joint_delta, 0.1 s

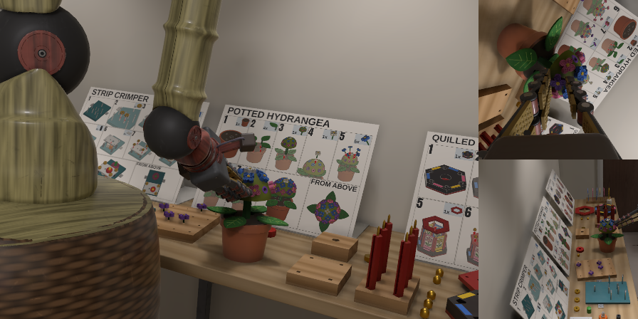R joints 18 -3 59 131 141 68 55, 435 41 161, 82 35 -46, 17 62 77, 23. Torso joints 259. Base. Camera -255 -707 412, 67 72 -19, 74 -66 8

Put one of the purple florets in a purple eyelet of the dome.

R500500500500500500500515 B500500500
